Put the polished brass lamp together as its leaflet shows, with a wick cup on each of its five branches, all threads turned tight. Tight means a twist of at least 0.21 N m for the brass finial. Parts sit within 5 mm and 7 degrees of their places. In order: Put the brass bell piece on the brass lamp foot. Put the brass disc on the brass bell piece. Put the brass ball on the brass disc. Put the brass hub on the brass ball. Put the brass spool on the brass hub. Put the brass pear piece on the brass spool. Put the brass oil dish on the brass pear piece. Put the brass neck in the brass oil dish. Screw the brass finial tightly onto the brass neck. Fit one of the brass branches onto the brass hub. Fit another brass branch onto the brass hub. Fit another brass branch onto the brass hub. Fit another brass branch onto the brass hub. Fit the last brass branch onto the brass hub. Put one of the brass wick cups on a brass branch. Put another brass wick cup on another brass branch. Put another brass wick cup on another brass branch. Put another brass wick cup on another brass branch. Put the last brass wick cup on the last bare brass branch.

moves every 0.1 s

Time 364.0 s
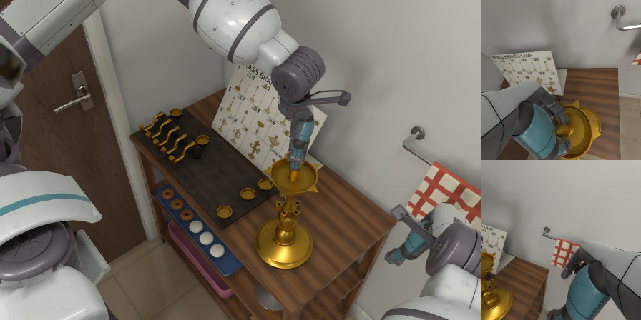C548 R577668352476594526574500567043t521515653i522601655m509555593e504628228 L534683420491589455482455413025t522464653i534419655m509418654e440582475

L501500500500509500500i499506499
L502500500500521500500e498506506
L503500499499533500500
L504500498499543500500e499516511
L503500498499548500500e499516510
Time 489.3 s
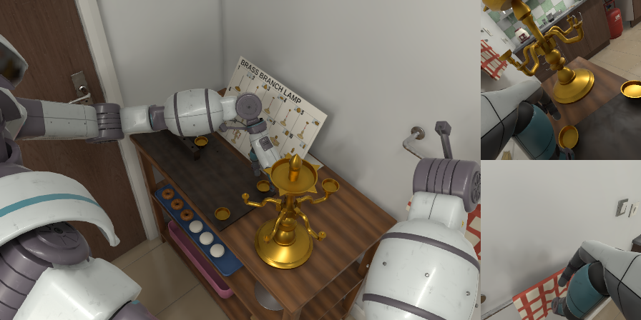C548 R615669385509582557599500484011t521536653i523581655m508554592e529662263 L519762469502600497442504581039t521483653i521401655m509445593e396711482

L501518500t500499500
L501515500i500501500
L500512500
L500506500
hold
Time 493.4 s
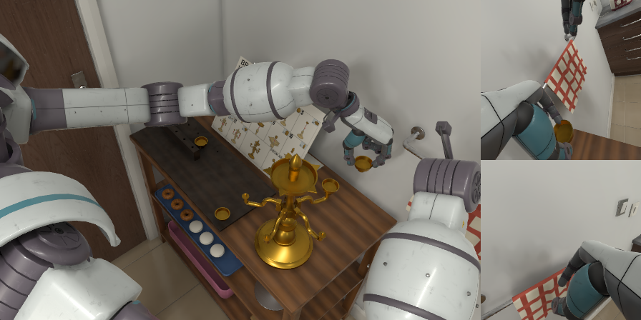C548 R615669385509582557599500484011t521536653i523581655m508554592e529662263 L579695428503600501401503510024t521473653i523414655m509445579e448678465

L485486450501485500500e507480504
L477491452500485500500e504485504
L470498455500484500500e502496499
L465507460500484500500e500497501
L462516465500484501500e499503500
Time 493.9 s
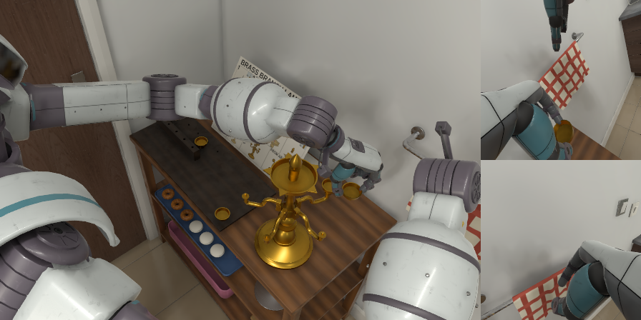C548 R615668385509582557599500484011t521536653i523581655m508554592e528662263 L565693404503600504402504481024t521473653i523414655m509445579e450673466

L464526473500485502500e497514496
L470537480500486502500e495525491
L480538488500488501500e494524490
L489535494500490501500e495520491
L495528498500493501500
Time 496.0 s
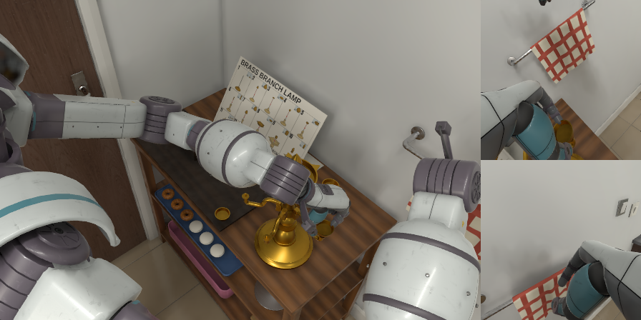C548 R615668385509582557599500484011t521536653i523581655m508554592e529662263 L553720397502600501410503457024t521473653i523414655m509445579e444689462

L499502500
hold
hold
hold
L500500500
L500501500t501489498i501510498m500499500
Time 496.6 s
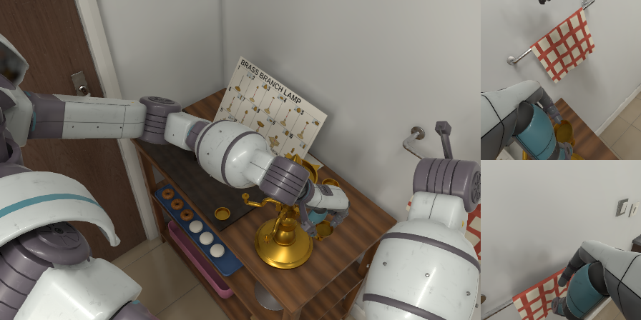C548 R615668385509582557599500484011t521536653i523581655m508554592e529662263 L552720397503600501410503457024t521473653i523414655m509445579e443689462

Lt500496500i500504500m500499500
Lt500501500i500499500m500501500
Lm500501500
Lt500501500
Li500499500
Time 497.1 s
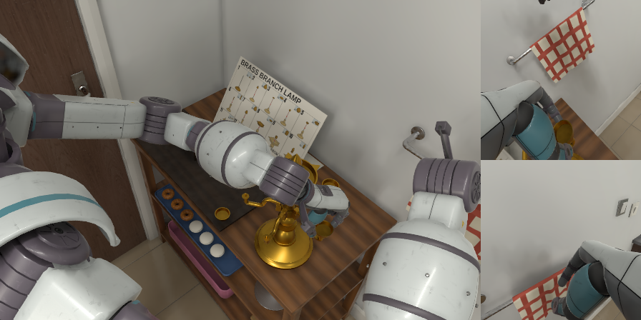C548 R615668385509582557599500484011t521536653i523581655m508554592e529662263 L552720397503600501410503457027t521476653i522412655m509445579e443690462

Lt500503500i500497500
Lt500507500i499492500m500500504
Lt500506500m500500507
Lt500502500m500502509
Li500499500m500500508
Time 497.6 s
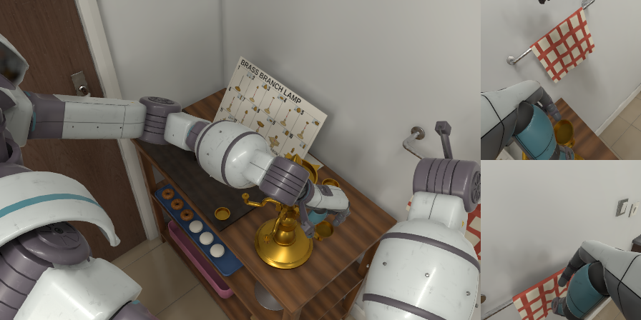C548 R615668385509582557599500484011t521536653i523581655m508554592e529662263 L552720397503600501410503457036t521481653i521404655m509447587e443690462

Lm500500506
Lm500499504
hold
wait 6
L500498500
L500491500
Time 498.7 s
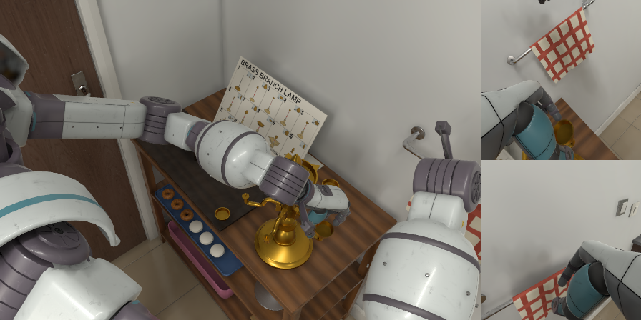C548 R615668385509582557599500484011t521536653i523581655m508554592e529662263 L552720397503600501410503457036t521480653i522404655m509446592e443689462

L500482500e505490502
L501474500499499500500e507486502
L503469501498498500500e508486500
L508462504498496499500e511481500
L513456510497494499500e515465508
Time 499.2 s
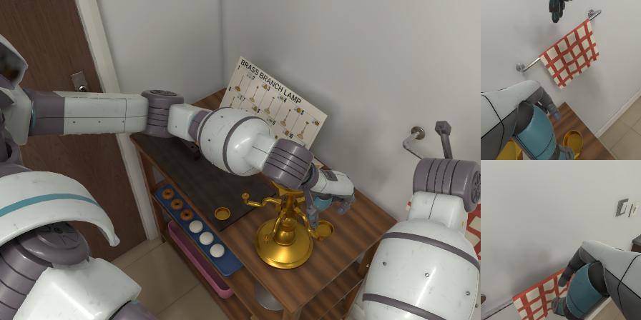C548 R615668385509582557599500484011t521536653i523581655m508554592e528662263 L554706398504600499411503454036t521480653i522404655m509446592e447683463

L515453518496493499500e512462511
R499500501t500499500 L514456527496492498500e506471511
R492498506499498500500 L509462535496492498500
R483498512498496500500t500498500i500501500 L503467542496493498500
R473496522496493500500 L497473547496493498500
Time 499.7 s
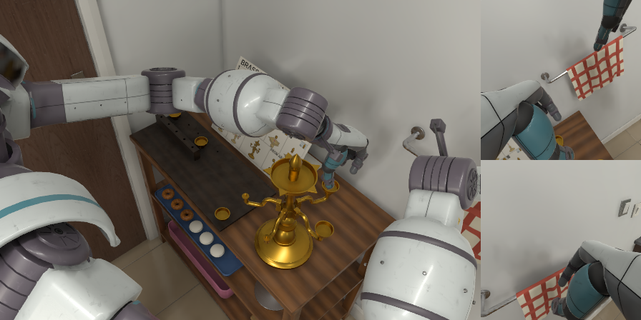C548 R612668387508582556599500487012t521535653i523581655m508554592e529662264 L560684413507599492418501442036t521480653i522404655m509446592e449669470

R464496530495491500500t500498500i500502500 L492479550496493498500
R460497534494489500500 L487486552497493498500e476499529
R459496536494488500500t500498500i499502500 L483490552497493497500e472497532
R459496536494487500500i499502500 L480493550497493497500e467488537
R458497536493487500500t500498500i499502500 L478495550497494498500e465489536
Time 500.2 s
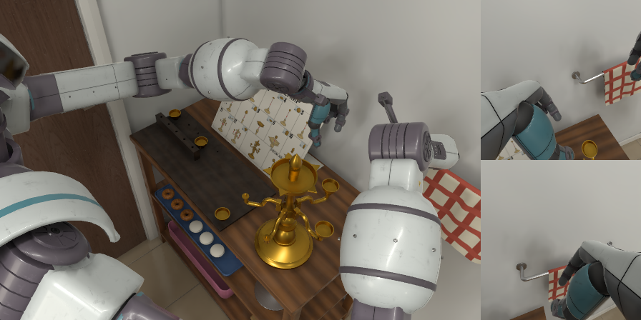C548 R591666404498588548600499507016t521532653i523583655m508554593e533665275 L552676440513598487427501432036t521480653i522404655m509446592e435667486

R458498536493487499500t500498500i500502500 L476497549498495499500e464497530
R457500536493486499500i500502500 L474501548497495499500e463505526
R457500534494485499500t501498500i500502500 L475497549498495498500
R456503533493485498500t500498500 L475495548498495498500
R456506532493485497500t500497500i499502500e508503531 L478491546498496499500
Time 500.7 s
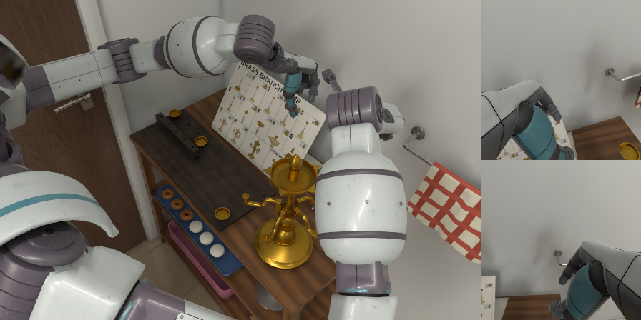C548 R567667422490593535595498532020t521530653i523586655m508554593e538668291 L539674465518597484433501425036t521480653i522404655m509446592e415667500

R455508532493485497500e507502530 L483485544498497499500
R455512529493485497500t500498500i499503500 L489483537499498499500
R455515527494485497500i500502500 L493485527500498500500
R455520524494485496500t500498500i500502500 L497493514
R455522522494484496500
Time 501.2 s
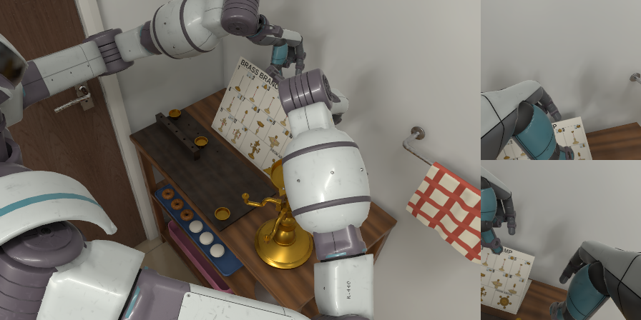C548 R542674437489597520582497557024t521527653i522589655m508554593e540671307 L533667482520597483436500423036t521480653i522404655m509446592e407664506

R456526519494484495500t500497500i499502500
R456529517494484495500e498509517
R457533514495484495500t500497500i499503500
R459535511496484494500t501499500i500502500
R461539507496485494500t501498500i500503500
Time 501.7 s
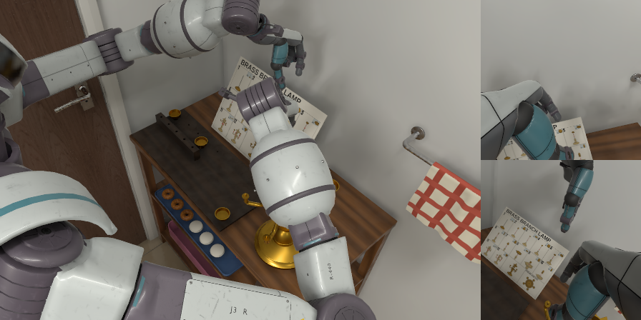C548 R520690444496600508561496579029t521524653i522592655m508554593e538677316 L533667482520597484436500423036t521480653i522404655m509446592e407664506

R463540504496485494500i500501500 L500500500
R465542502496485494500t500497501i500502500 L500499500
R465545501497485494500e493516500
R467545499498485493500t500498500i500503500e492515497
R470546497498485493500i500501500e491516494
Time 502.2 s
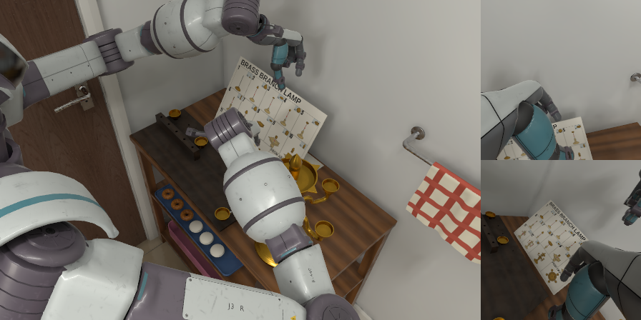C548 R501713445508600501537496593033t521521654i522595655m508554593e534686317 L533667482520597484436500423036t521480653i522404655m509446592e407664506

R472547495498486494500t500498500i500502500e490517492
R474550493498486494500e489518490
R476550492499486493500t500497500i500503500e489518488
R478550492500487494500t500499500i499501500e489516487
R481551491500488494500t500498500i499502500e489515486
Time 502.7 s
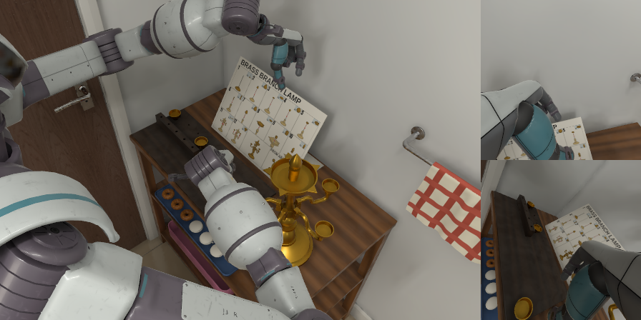C548 R488739442520598502511496599037t521518653i522598655m508554593e528696313 L533667482520597484436500423036t521480653i522404655m509446592e407664506

R485548492500489494500e490513487
R491541494500491496500i500501500
R496531496500493498500
R499517499501496499500
R500506500
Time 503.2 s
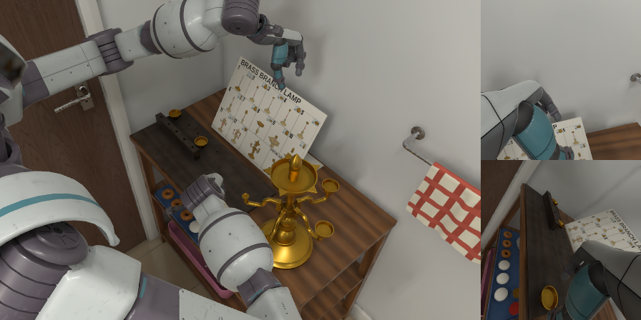C548 R484758439526596506496495600039t521517653i521599655m508554593e524700308 L533667482520597484436500423036t521480653i522404655m509446592e407664506

hold
hold
R501506500499501500500
R502513501
R503517501
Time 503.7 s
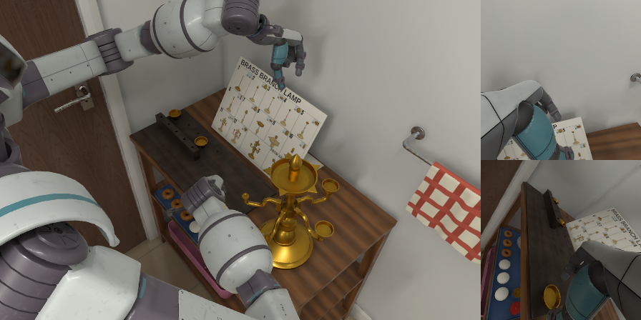C548 R484761439526596505497496600039t521517653i521599655m508554593e524702308 L533667482520597484436500423036t521480653i522404655m509446592e407664506

R503517501t500501500
R502514500i500499500
R502511500
R501505500
R500502500
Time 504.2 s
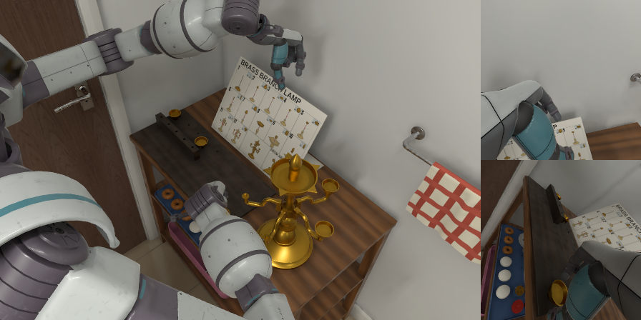C548 R485767439526596505497496600038t521518653i521598655m508554593e522704307 L533667482520597484436500423036t521480653i522404655m509446592e407664506

hold
Rt500501500i500498500
Rt500505500i500495500
Ri501495500
Rt500505500i501494500
Rt500504500i501494500
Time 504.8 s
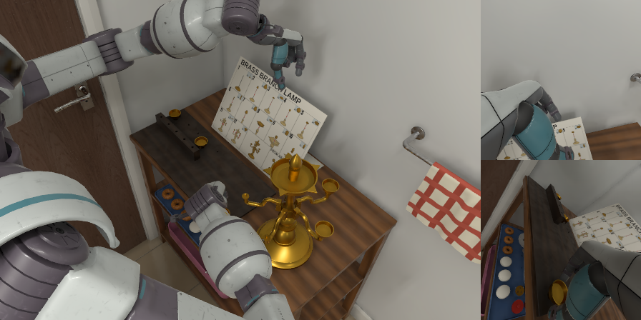C548 R485767439526596505497496600031t522522654i522593655m508554593e522704307 L533667482520597484436500423036t521480653i522404655m509446592e407664506

Rt500504500i500494500
Rt500504500i500495500
Rt500505500i500499500
Rt500504499i500495499
Rt500509498i501489498m500500496
